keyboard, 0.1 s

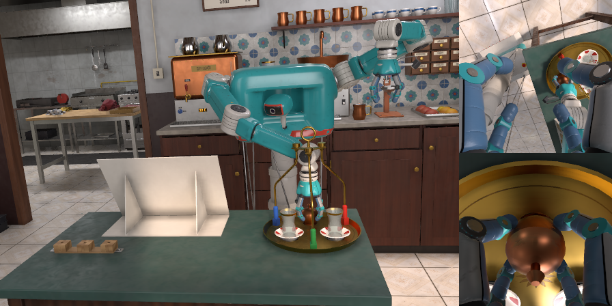R 239 542 1394, 0 100 0, 60 0 -80, 52, tips 0 -33 123, 33 0 123, 0 33 123, -33 0 123. L 502 164 1416, -1 100 1, 37 2 -93, 63, tips 0 38 123, 38 0 123, 0 -38 123, -38 0 123. Base. Camera 575, -1 22 98, 100 7 0

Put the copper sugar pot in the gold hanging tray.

R> z3 thumb 0 -1 0 index 1 0 0 middle 0 1 0 ring -1 0 0 L> x1
